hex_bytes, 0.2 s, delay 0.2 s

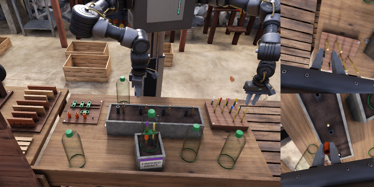R 2 681 839, 0 100 0, -18 0 -98, 15. L 578 722 824, 0 100 0, -100 0 5, 23. Base. Camera 1689, 1 63 77, 100 -2 0

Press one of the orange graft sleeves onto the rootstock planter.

A6078E7987F581A966FF7800800800800800800CAF800800800
